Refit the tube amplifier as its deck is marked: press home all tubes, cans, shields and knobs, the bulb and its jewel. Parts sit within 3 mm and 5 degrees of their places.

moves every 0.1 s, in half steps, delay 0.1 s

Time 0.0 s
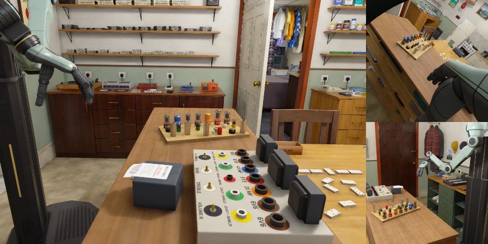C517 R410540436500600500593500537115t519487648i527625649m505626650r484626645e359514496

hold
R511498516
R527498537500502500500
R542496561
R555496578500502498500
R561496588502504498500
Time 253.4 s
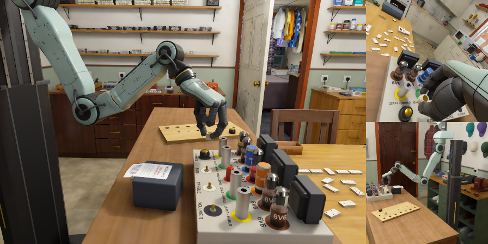C517 R522561424504600497584495446016t520537649i531572650m508571650r486552567e422552457

R488546430
R493550460
R496538486
R498518498
hold
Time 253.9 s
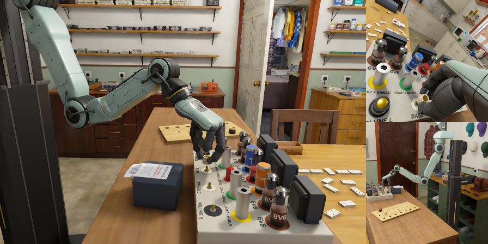C517 R518572408504600498583496445016t520537649i531572650m508571650r486552567e417553453

hold
hold
hold
hold
R502498500
hold
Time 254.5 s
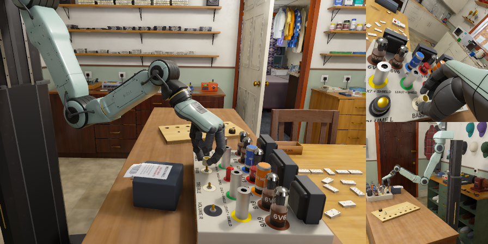C517 R519573408504600497583495445016t520537649i531572650m508571650r486552567e417553453

hold
hold
R500504502
R498510504
R498516502
R500518500
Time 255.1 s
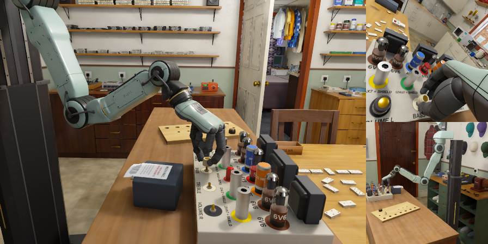C517 R519574408504600497583495445016t520537649i531572650m508571650r486552567e416553453

R500518498
R500516498
hold
hold
R500504500
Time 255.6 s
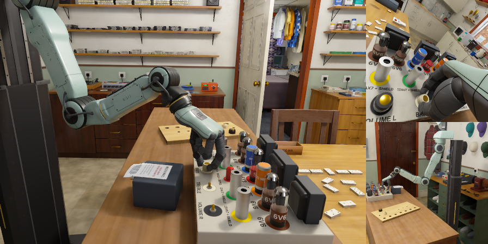C517 R519577408504600497583495445016t520536649i531572650m508571650r486552567e415554453

hold
R500506500t501518494i498489496m500492497r500500501
R500512500t503532487i497482493m499486493
R500520500t505544479i496476489m499480489
R500530500t506545479
R500540500
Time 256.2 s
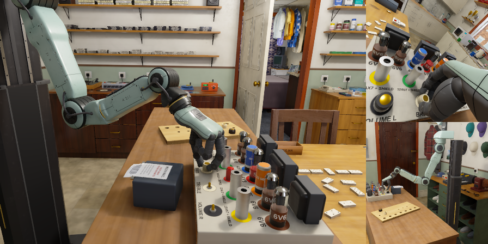C517 R519577408505600497583494445013t519537648i534569649m509570649r486552568e415554454

R500542504t506544479i492480491m496479489r500500499
R502536504
R500520502
R500508496i495479491m505484492
R500502494500502502500
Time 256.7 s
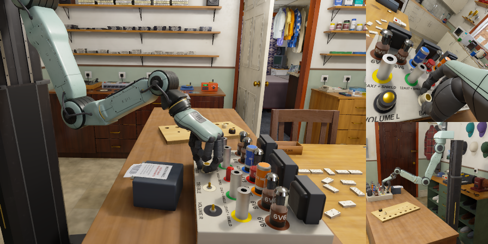C517 R519579409505600497583494445009t513540647i532570649m501566647r486552567e414554454

R502500494
R502500498
hold
hold
Rt504522492i496489496m501491495
R504498498t500501500i500499500m500499500
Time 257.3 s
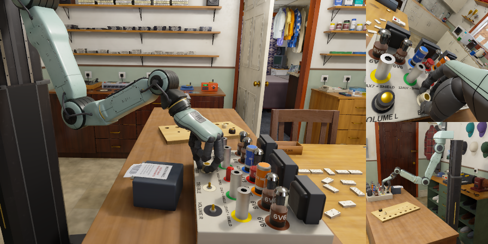C517 R518579408505600497583495444010t516540647i534571650m505567649r486552567e414554454

R504496500t500499500i500501500m500501500
R502492500
R502472502t500501499i500501499m500501499
R504446504t500501500i500501500m500501500
R506426514t500497500i500505500m500505500r500500501
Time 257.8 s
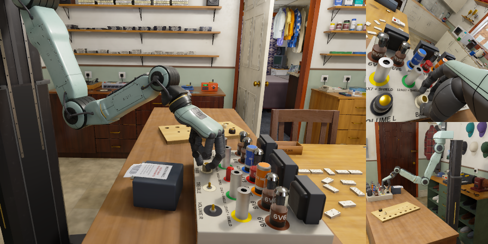C517 R519575408505600497583495444014t516537647i534572649m505569648r486552567e415554454

R509420530t502493501i498508501m501510501r500498506
R520434555t503490501i498510500m502513501r501497508
R531454579t503490501i498510500m502513501r500497508
R533472593i498507500r500499506
R533482595t501497500m501505500r500500504
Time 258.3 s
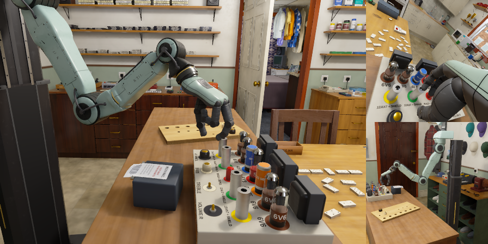C517 R524558422505600497583495444040t519526649i532585650m507585650r486548576e424551455

R535492595
R535500595m501501500
R535504595r500500501
R535506597
R535510597
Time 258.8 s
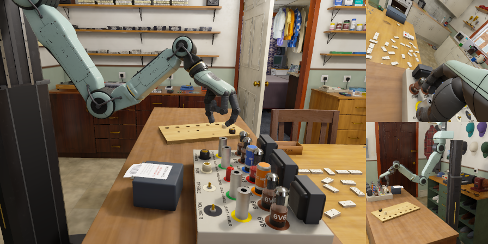C517 R534557449504600497583495444044t519525648i531587650m508588650r487548580e431548465

R535512597
R533514595
R533516595
R533520595
R535520595
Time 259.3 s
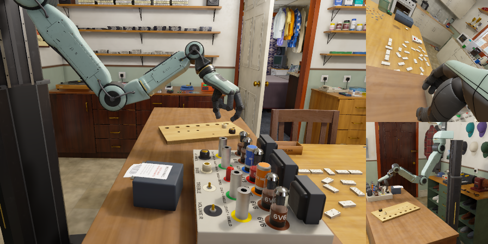C517 R543561476504600497583495444044t519525648i531587650m508588650r487548580e437544477

R535522593
R533524591
R533528591
R533530589
R531534587
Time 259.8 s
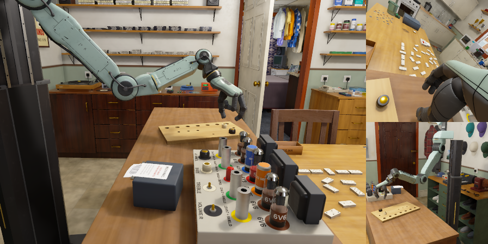C517 R553568502504600497583495444044t519525648i531587650m508588650r487548580e444537489

R529538581
R522538561
R513534540
R507520518
hold
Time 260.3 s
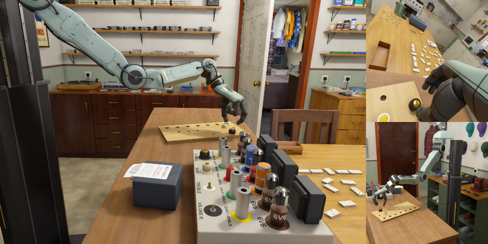C517 R559578519504600497583495444044t519525648i531587650m508588650r487548580e450528499

hold
R500500498500502500500
R500500498
hold
hold
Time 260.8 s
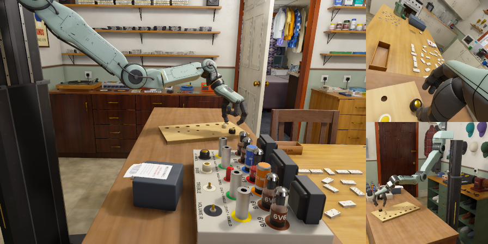C517 R559578519504600497582495444044t519525648i531587650m508588650r487548580e450527499

hold
R500522500t500503500i500496500m500497500
R500544500t500505500i500495500m500495500
R498546500i500495500m500495500
R500534500t500504500i500495500m500495500
R500520500t500503500i500495500m500495500
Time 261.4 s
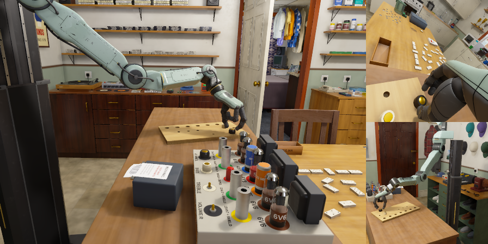C517 R559585519504600497582495444035t519529648i531583650m508583650r487548580e450527499

R500508500t500503500i500495500m500495500
Rt500504500i500495500m500495500
Rt500504500i500497500m500495500
Rt500499500i500500499m500495500
Rt500503499i499497499m500499499
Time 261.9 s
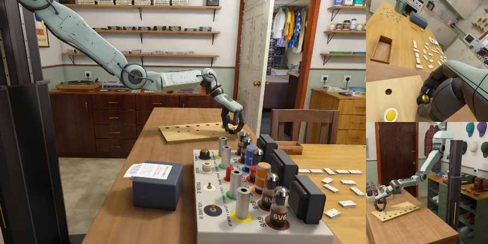C517 R559588519504600497582495444026t519532649i531577650m508577650r487548580e450527499

Rt501509498i499495499m500497498r500500497
Rt501512497i499494499r500500496
Rt501511498
Rm500496499r500500496
hold
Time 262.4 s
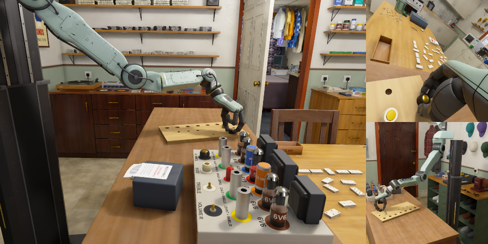C517 R559588519504600497582495444024t519533648i531576650m508576650r487548576e450527499

Ri499494498r500500497
Rt501511497r500501497
R500502498m500495498r500501497
Rr500501497
Rt501512498r500501497
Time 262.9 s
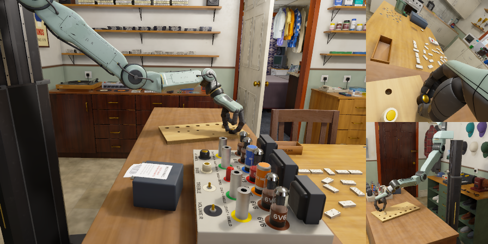C517 R559588519504600497582495444023t519533648i531575650m508576650r487549571e450527499

Rt501513497i499493498
Rr500501498
R498488496t501514496m499494497r500502499
R496466490
R493444472
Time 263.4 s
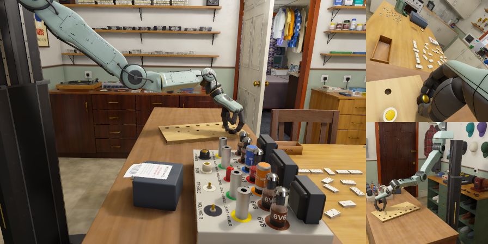C517 R558587518504600497582495444023t519533648i531575650m508575650r487551567e450528499

R486434444500504500500m500494498
R479438425500508500500
R477448413500508500500
R475458407500508502500
R475464403500508502500
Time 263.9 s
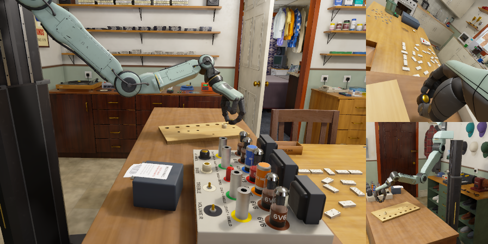C517 R554571503505600497580494440023t519534648i531575650m508576650r487552567e446535491

R475468401500508500500
R475472399498508500500
R475476399498508502500
R475480399500508502500
R475480397500508502500
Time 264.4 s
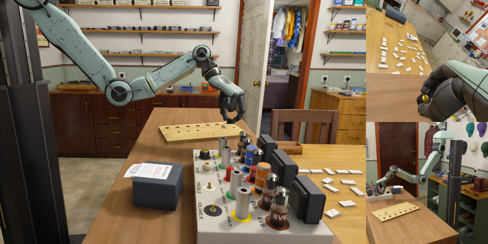C517 R547562475504600497575495434023t519534648i531575650m508576650r487552567e441541479

R473482397498508500500
R473486399498506500500
R473488399498506500500
R473488397500508500500
R475490397500508500500
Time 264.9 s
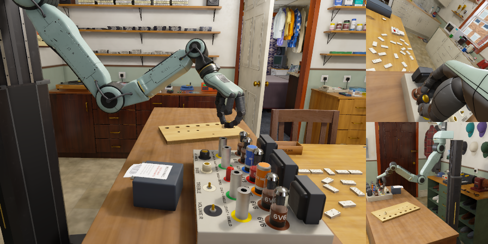C517 R540558447504600497571495430023t519534648i531575650m508576650r487552567e437544468

R475492399498508502500
R473494399498508502500
R473496397500508500500
R473500397500506500500
R473502397498508500500
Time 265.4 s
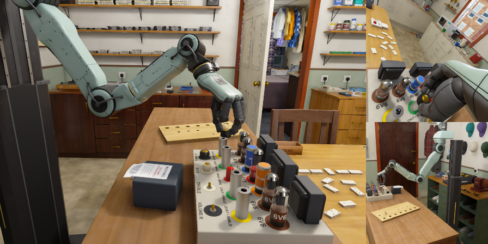C517 R532556418503600497566495425023t519534648i531575650m508576650r487552567e435545456

R473504399498508500500
R473506399498508500500
R475510399500508500500
R475516399500508500500
R473522401498508498500
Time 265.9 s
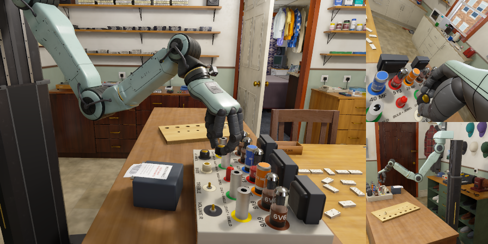C517 R525558390503600496560496420023t519534648i531575650m508576650r487552567e433543444

R473532405498508498500
R477544413498508500500
R482550433498508500500
R491548460
R495536484
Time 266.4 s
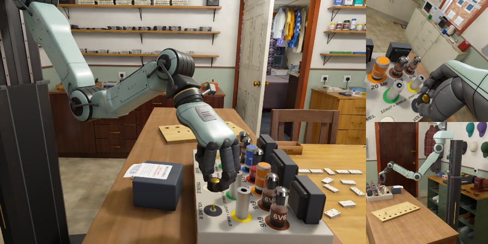C517 R518568365502600496554496416023t519534648i531575650m508576650r487552567e430542435

R500516498
R500504502
hold
hold
R500504502
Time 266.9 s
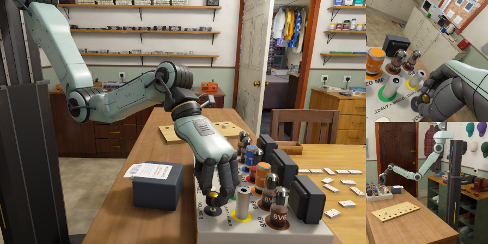C517 R518573363503600495554495416023t519534648i531575650m508576650r487552567e429543435

R500510504
R500516504
R500520502
R500518500
R500514498
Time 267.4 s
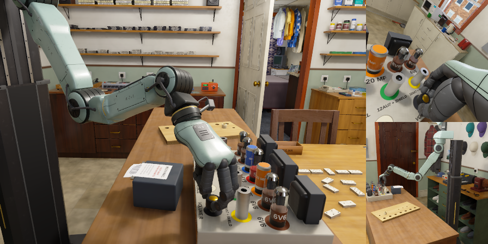C517 R518576363503600495554495416023t519534648i531575650m508576650r487552567e428544436

R500508498t502513497i499492498m500494498
R500504500
hold
hold
R500512500t503525493i498487496m499490496r500499501
R500520500t505539484i497479492m499483492
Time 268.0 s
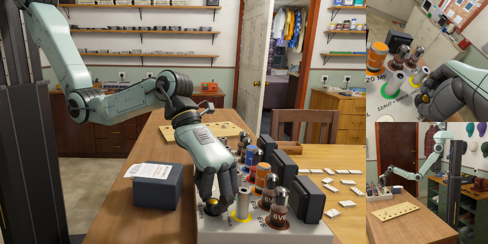C517 R518577363503600495554494416023t519533648i531575650m508575650r487552567e428544436

R500532500t506545481i496477491m499480491
R500540500t506545480i496477491m499480491
R498540500m499479491r500501499
hold
R498520498m499478490
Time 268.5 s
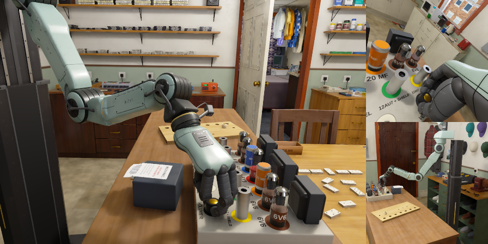C517 R518579364504600495554493416019t521536648i532572649m507576649r487551568e427544436

R498510498
R498506498
R498502498
hold
hold
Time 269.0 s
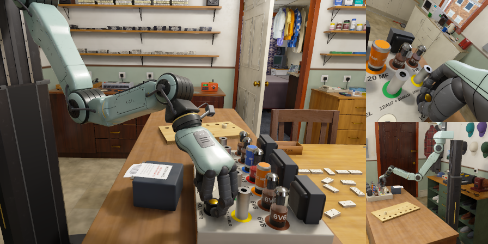C517 R518579364503600495554495416019t521536648i532572649m505575649r487552567e427544436

Rt502523492i497489496m501489495
R498500498t499500500i500499500m500499500
R498498498t500499500i500501500m500501500
R498498498
Rt500501500i500501500m500501500
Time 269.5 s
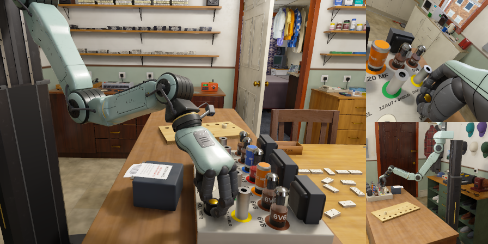C517 R518579363503600495554495416023t521533648i532574650m506576650r487552567e428544436

Rt499500500
Rt499497500i500505500m499505500r500500501
R500496500t498495500i499508500m501507500r500498505
R500488500t498496500i499508500m502505500r500499506
R500478502t499499500i499504500m502501500r500499506
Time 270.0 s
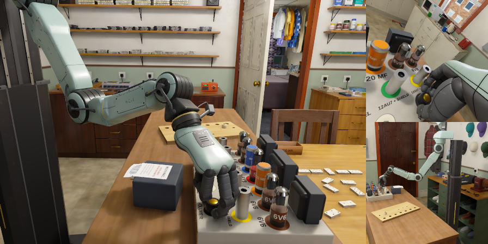C517 R518578363503600495553495416033t520529648i532581650m506582650r487551571e427544436

R500472502r500499506
R498474502t500501500i500499500m501500500r500498505
R498484500m501500500r500498504
hold
R500500500
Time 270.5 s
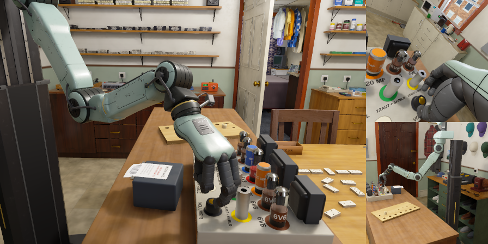C517 R518572364503600495554495416034t520529648i531582650m508583650r487548579e428543436

Rr500500501
Rt500501500i500499500m500498500
Rt500504500i500496500m500495500
Ri500496500
R500500498t500504500i500496500m500495500
Rt500504500i500496500m500495500
Ri500496500m500495500
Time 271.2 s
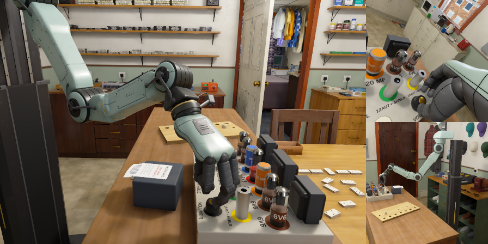C517 R518572363503600495554495416026t520533648i531578650m508577650r487548580e428543435

Rt499503500i500495500m500495500
Rt499503500i500495500m500495500
Rt500504500i500495500m500495500
Rt500504500i500495500m500495500
Rt500504500i500495500m500495500
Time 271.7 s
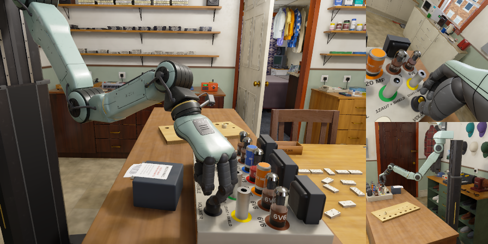C517 R518572363503600495554495416013t519538648i531571650m508569650r487548580e429543435

Rt500504500i500495500m500495500
Rt500504500i500495500m500496500
Rt500504500i499495500m500497500
Rt500504500
R500506500t500504500
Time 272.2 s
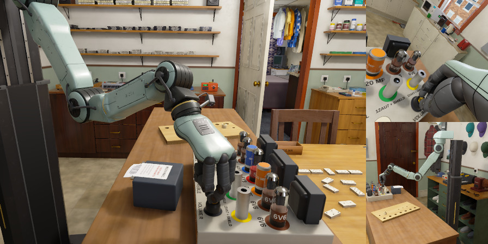C517 R518572363503600495554495416000t520544649i531563650m508562650r487548580e429543435

R498512500t500504500
R498520502t500501499i500499499m500499499
R498530502t500505498i500497498m500497498r500500498
R498540500t501509497i499495498m499496498r500500496
R498548500t501510497m499496498
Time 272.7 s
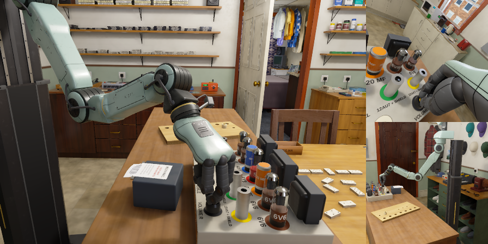C517 R518574364504600495554494416000t520547648i531562650m508561649r487548579e428544436

R498548500r500500496
R498546498r500500497
R500528496r500500497
R502510494r500501497
R502506494r500501497
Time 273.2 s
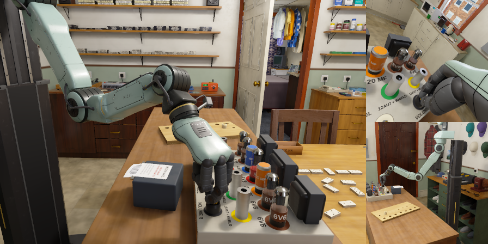C517 R517574364504600495554494416000t520550647i531561650m508560649r487548573e428544436

Rr500501497
Rr500501497
R500508498
R502506498t501508498i499497499
R500500498t500501499i500503500m501504500r500500502
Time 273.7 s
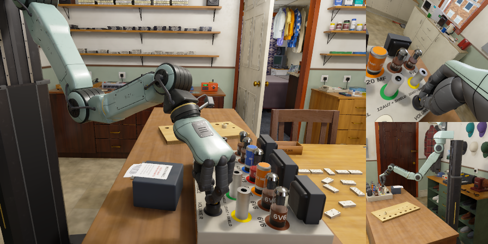C517 R517574364503600496554495416000t520549648i530560649m507560649r487550569e428544436

R500490498t500489500i501515501m501516501r500499506
R502470506t500480501i502522501m500521501r500500508
R505450522500496500500t500480501i500519500m500519501r500499507
R510446552500486500500r500499506
R517452577500478500500r500499503
